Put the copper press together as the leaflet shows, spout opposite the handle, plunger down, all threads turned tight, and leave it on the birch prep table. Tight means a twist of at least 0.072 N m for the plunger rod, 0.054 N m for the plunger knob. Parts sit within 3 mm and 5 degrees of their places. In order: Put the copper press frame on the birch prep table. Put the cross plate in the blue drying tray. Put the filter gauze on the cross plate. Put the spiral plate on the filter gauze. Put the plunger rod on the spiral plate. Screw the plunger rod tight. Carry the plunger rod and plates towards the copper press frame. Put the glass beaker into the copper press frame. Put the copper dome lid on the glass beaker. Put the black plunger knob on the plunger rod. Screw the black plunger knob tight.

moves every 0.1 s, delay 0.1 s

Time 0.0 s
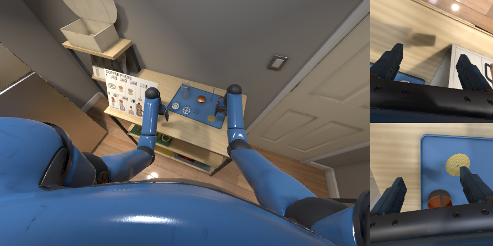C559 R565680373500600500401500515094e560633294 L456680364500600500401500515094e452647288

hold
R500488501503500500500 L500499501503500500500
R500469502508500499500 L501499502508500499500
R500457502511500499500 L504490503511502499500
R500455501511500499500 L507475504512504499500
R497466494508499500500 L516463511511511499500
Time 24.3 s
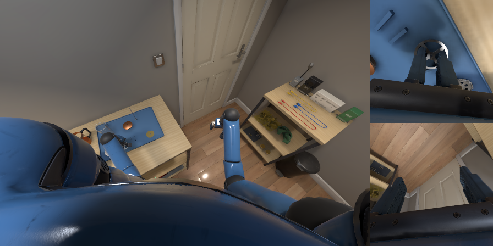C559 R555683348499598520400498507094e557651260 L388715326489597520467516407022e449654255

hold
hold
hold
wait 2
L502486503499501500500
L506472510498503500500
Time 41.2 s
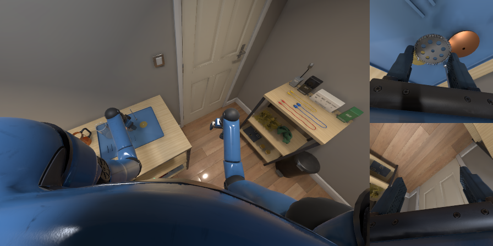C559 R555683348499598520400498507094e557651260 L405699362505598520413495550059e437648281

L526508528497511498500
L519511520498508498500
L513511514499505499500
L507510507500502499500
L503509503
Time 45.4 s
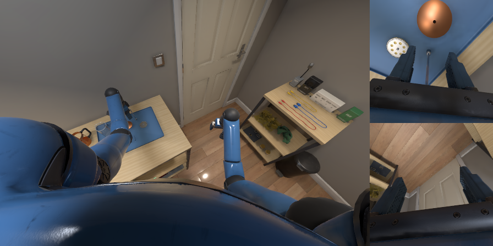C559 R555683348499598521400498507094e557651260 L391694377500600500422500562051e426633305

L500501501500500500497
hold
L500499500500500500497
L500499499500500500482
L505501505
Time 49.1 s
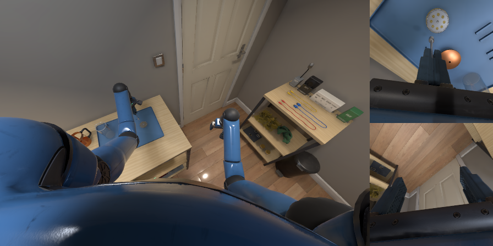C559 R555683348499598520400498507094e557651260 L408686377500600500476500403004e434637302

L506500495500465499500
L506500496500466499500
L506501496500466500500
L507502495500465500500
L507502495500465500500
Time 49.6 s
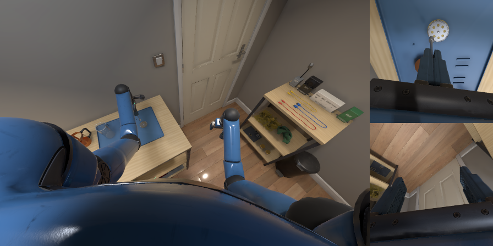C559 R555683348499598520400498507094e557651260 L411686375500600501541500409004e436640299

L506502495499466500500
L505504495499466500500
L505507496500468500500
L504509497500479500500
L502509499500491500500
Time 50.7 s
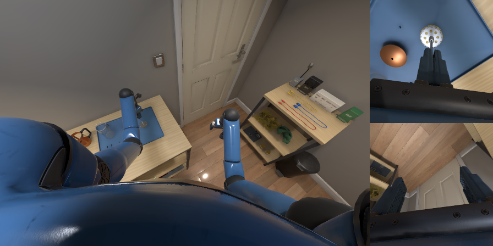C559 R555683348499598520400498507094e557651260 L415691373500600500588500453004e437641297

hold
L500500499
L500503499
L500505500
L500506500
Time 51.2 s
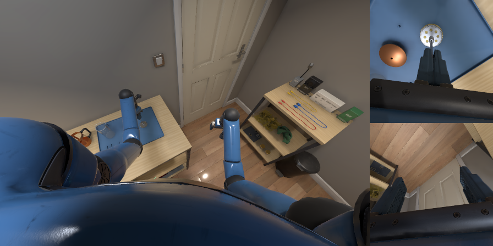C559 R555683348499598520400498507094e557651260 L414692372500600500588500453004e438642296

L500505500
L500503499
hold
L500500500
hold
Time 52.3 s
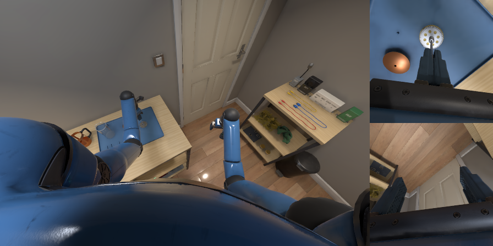C559 R555683348499598521400498507094e557651261 L414695373500600500566500425004e437642297

L500504500500558499500
L500504500500558499500
L500504500500558500500
L500504500500558500500
L500504500500558500500
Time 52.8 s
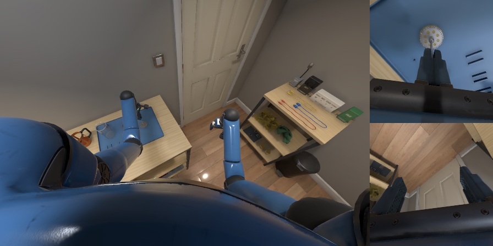C559 R555683348499598521400498507094e557651260 L414695373500600500464500407004e437642297

L500504500500558500500
L500504500500558500500
L501504500500558500500
L501504500500558500500
L501504500500558500500
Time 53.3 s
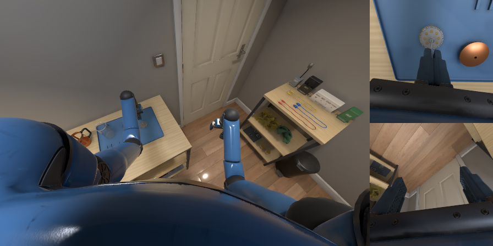C559 R555683348499598521400498507094e557651260 L414695373500600501401500490004e437642297

L500504499500558500500
L500504499500558500500
L501504499500557500500
L501504499500558500500
L500504499500558500500
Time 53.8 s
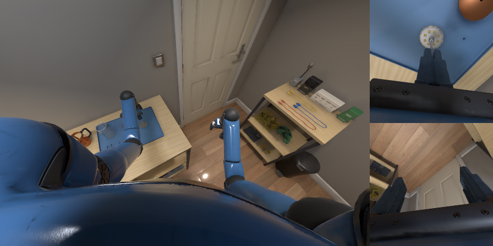C559 R555683348499598521400498507094e557651260 L415695373500600500445500584004e437642296

L500504499500558500500
L500504499500558500500
L500504499500558501500
L500504499500558500500
L499504499500558500500
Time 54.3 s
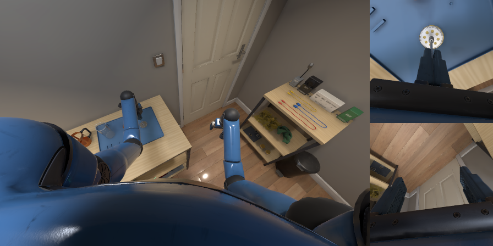C559 R555683348499598521400498507094e557651260 L415695373500600500549500587004e437642296

L499504499500554500500
L499504499501534500500
hold
L500504500500502500500
hold
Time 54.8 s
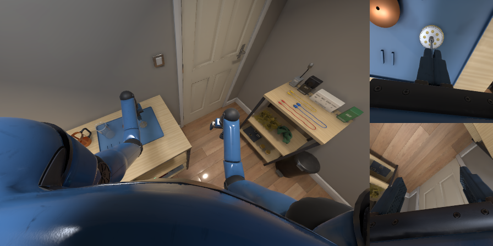C559 R555683348499598521400498507094e557651260 L414695372500600500586500551004e437642296

hold
L500504499500500500511
hold
hold
hold
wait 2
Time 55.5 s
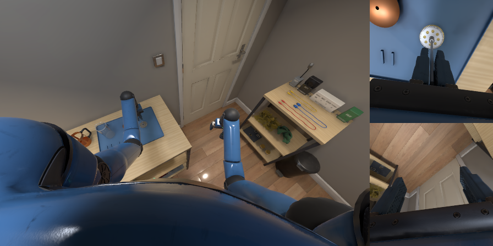C559 R555683348499598520400498507094e557651260 L415696372500600500586500551015e438642296

L500499500501496500500
L500497500501475500500
L500496500500453500500
L500497501499444500500
L500499501500442500500
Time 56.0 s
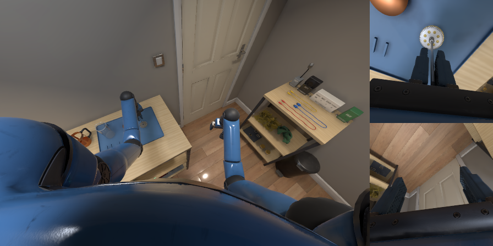C559 R555683348499598521400498507094e557651260 L414695372500600500552500585015e438642296

L500500500500442500500
L500500500500442500500
L500499500500442500500
L500499499500442500500
L500500499500441500500
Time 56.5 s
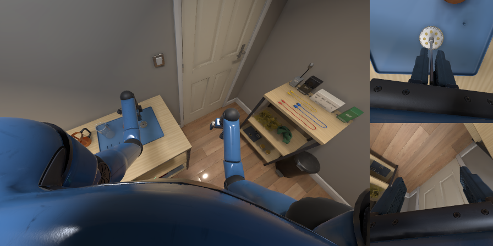C559 R555683348499598520400498507094e557651260 L415695372500600500447500585015e438642296

L500500500500441499500
L500500500500442499500
L500500500500442500500
L500500500500442500500
L500499500500442500500
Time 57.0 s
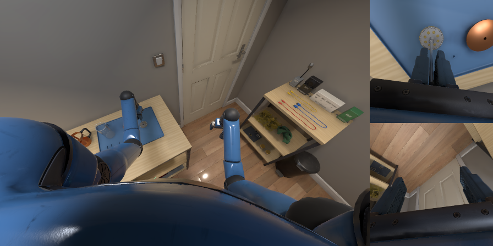C559 R555683348499598520400498507094e557651260 L415695372500600500401500489015e438642296

L500499500500442500500
L500500500500442499500
L500500500500442499500
L500500499500442500500
L500500499500442500500
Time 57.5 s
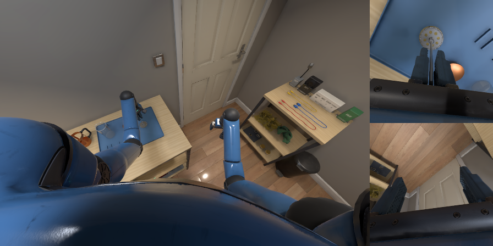C559 R555683348499598520400498507094e557651260 L414695372500600500465500406015e438642296

L500500500500441500500
L500499500500442500500
L500499500500442500500
L500500500500442500500
L500500500500441500500
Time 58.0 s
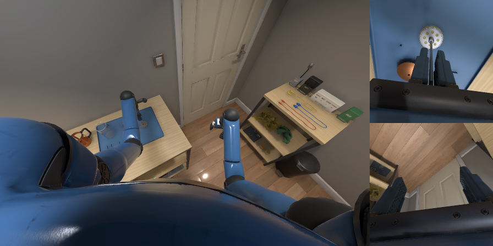C559 R555683348499598520400498507094e557651260 L414695372500600500569500428015e438642296

L500500500500441500500
L500500500500446500485
L500500499500467500500
L500499499500488500500
hold
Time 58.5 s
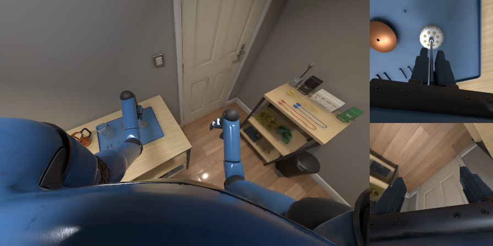C559 R555683348499598520400498507094e557651260 L414695372500600500600500505015e438642296

L500500500
hold
L500500500501505500500
L500502500501525500500
L500504500500547500500
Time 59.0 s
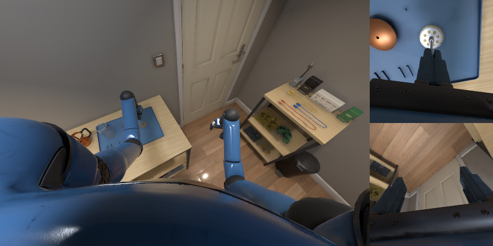C559 R555683348499598520400498507094e557651260 L414695372500600500600500497004e438642296

L500504500500556500500
L500504500500558500500
L500504500500559500500
L500504500500559500500
L500504500500559500500
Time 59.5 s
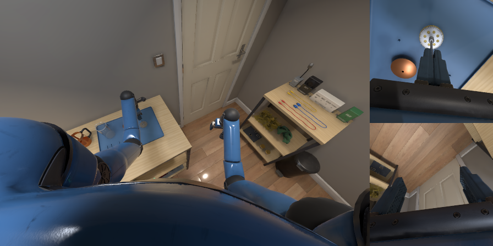C559 R555683348499598521400498507094e557651260 L414695373500600500546500411004e437642296

L501504499500559500500
L501504499500559500500
L500504499500559500500
L500504499499559500500
L500504499499559500500
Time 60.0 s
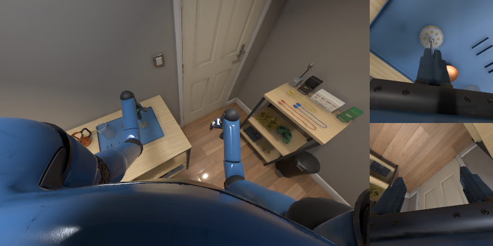C559 R555683348499598521400498507094e557651260 L414695373500600501440501420004e437642296

L500504499500559500500
L500504499500559500500
L500504499500558500500
L500504499500558500500
L500504499500559500500
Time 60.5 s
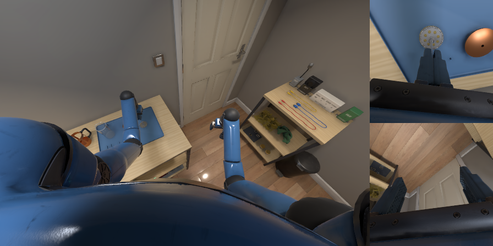C559 R555683348499598521400498507094e557651260 L414695373500600501402500518004e437642296

L500504499500559500500
L500505499500559500500
L500505499500559500500
L499505499500559500500
L499505499500559500500
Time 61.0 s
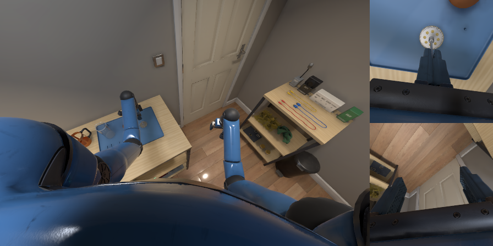C559 R555683348499598521400498507094e556651260 L414695373500600500473500596004e437642297

L499505499500559500500
L499505499500559500500
L499505500500559500500
L499505500500554500500
L499505500500534500500
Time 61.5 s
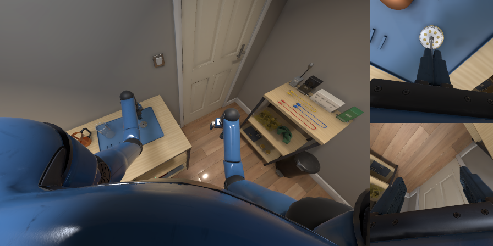C559 R555683348499598521400498507094e556651261 L414695373500600500574500567004e437642297

hold
L499505500500502500500
hold
L499504500500500500511
hold
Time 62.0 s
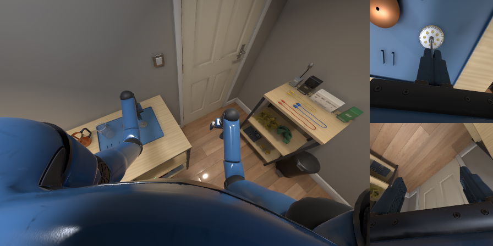C559 R555683348499598521400498507094e556651260 L414695373500600500586500551004e437642297

hold
L500503500
L500500500501496500500
L501497499501476500500
L501495499500454500500
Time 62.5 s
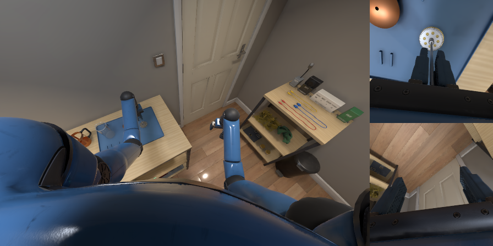C559 R555683348499598520400498507094e557651260 L414696372500600501577499564015e438642295

L500497499499443500500
L499499500500442500500
L500501501500442500500
L500501500500442500500
L500500500500442500500
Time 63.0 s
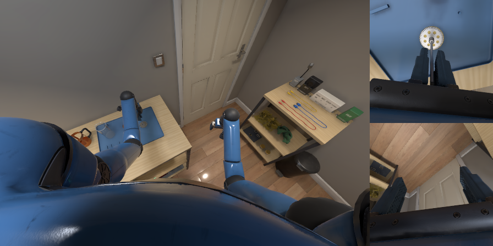C559 R555683348499598520400498507094e557651260 L414695372500600500478500597015e438642296

L500499499500442500500
L500499500500442499500
L500500500500442499500
L500500500500441500500
L500500500500441500500
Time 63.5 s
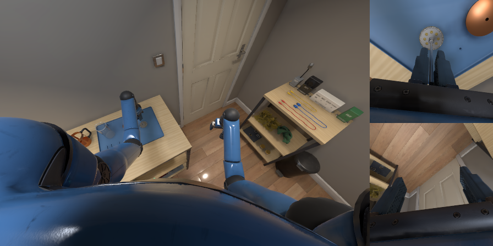C559 R555683348499598520400498507094e557651260 L414695372500600501403500523015e438642296

L500500500500442500500
L500500499500442500500
L500499499500442499500
L500499500500442499500
L500500500500442500500
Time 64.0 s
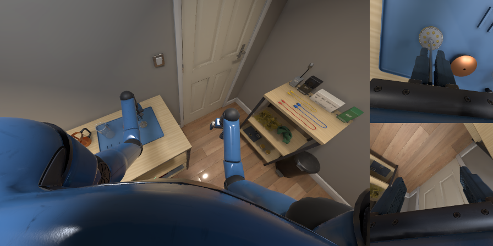C559 R555683348499598520400498507094e557651260 L414695372500600500437501423015e438642296

L500500500500442500500
L500500500500442500500
L500499500500441500500
L501500500500441499500
L500500500500442499500
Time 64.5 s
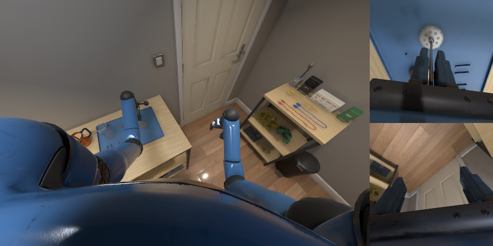C559 R555683348499598520400498507094e557651260 L414695372500600500542500409015e438642296

L500500499500442500500
L500499499500442500500
L500499500500442500500
L500500500500446500485
L500500500500467500500
